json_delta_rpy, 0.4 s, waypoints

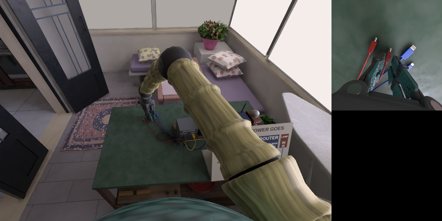R 888 -68 29, -9 -8 -99, 60 -80 1, 19. Base. Head -12 45. Camera 130 -17 851, 69 -15 -71, -21 -98 0

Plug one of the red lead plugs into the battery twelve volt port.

{"arm": {"position": {"x": 0.1, "y": 0.0, "z": -9.6}, "rotation": {"roll": 0.0, "pitch": -0.1, "yaw": 0.0}}}
